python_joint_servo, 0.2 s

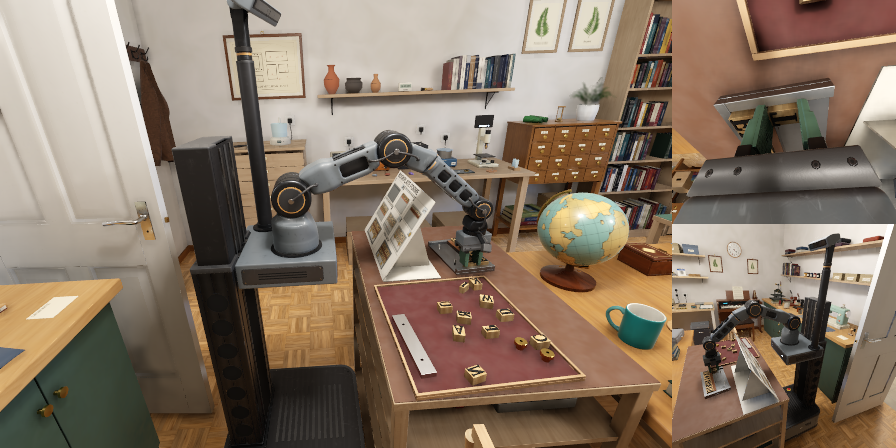R joints -2 61 70 0 49 86, 629 22 39, 0 0 -100, -99 -11 0, 33. Torso joints 578. Base. Camera 152 -907 574, 3 93 -38, 100 -5 -3
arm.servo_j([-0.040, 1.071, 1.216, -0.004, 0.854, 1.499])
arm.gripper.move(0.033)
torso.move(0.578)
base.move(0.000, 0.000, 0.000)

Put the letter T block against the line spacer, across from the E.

arm.servo_j([-0.039, 1.072, 1.218, -0.007, 0.845, 1.501])
arm.gripper.move(0.027)
